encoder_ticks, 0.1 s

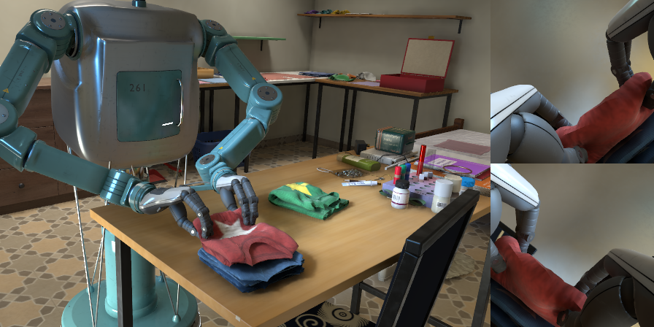R joints 53 42 -84 93 -56 -44 124, 608 -154 58, 72 24 -65, 65 10 75, 2, tips 15 40 122, 17 58 124, 5 57 124. L joints 68 7 -107 74 -36 -65 122, 613 -55 58, 72 -24 -65, -65 10 -76, 2, tips 14 -40 123, 17 -58 125, 4 -56 124. Torso joints 257. Base. Camera 1267 -648 440, -71 64 -28, 66 75 4
2646,2530,1096,3107,1406,1542,3455,2,15,40,122,17,58,124,5,57,124,2825,2127,828,2890,1636,1308,3439,2,14,-40,123,17,-58,125,4,-56,124,257,0,0,2048

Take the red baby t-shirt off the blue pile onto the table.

2654,2530,1085,3108,1409,1536,3459,0,18,65,110,20,39,116,5,50,121,2827,2127,829,2890,1638,1309,3438,0,18,-66,111,20,-37,116,4,-48,120,257,0,0,2048
